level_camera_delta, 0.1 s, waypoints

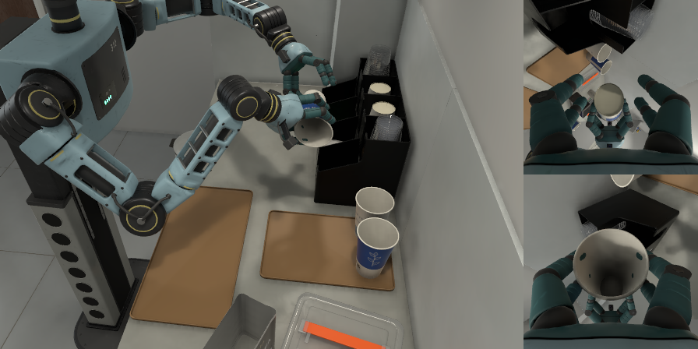R 115 563 795, 72 56 41, -64 76 8, 67, tips 19 -41 131, 19 42 131, -19 40 131, -19 -39 132. L 130 560 922, 50 49 -71, 64 -76 -8, 72, tips 19 44 131, 19 -44 131, -19 -44 131, -19 44 131. Base. Camera 855, 0 67 74, 100 0 0

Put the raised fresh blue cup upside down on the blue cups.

R500500500499499499486t500503500i500496500m500497500r500502500 L490500470500500500501t500501500i500500500m500500500r500500500 B500500500
